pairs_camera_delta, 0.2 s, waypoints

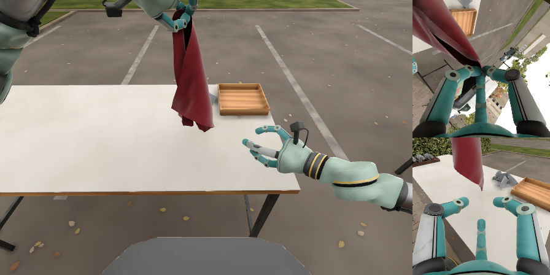R 135 13 545, -68 -31 66, 70 -3 71, 52, tips 0 -34 146, 29 17 146, -29 17 146. L -44 -267 412, 40 -15 90, -68 -71 18, 0, tips 0 10 145, 7 -5 144, -4 -4 144. Base. Head 0 45. Camera 1397, 0 -71 -71

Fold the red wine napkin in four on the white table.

R: position x=+0 y=+0 z=-1 rotation rx=-0.1 ry=-0.1 rz=+0.2 grip=+1 thumb thumb_x=+0 thumb_y=+0 thumb_z=+0 index index_x=+0 index_y=+0 index_z=+0 middle middle_x=-1 middle_y=+0 middle_z=+1 | L: position x=+0 y=+0 z=+0 rotation rx=+0.1 ry=-0.6 rz=+0.0 grip=-1 thumb thumb_x=+0 thumb_y=-7 thumb_z=-4 index index_x=-9 index_y=+6 index_z=-6 middle middle_x=+8 middle_y=+6 middle_z=-6 | base forward=+0 left=+0 turn_left=+0.0 | head pan=+0.1 tilt=+0.0
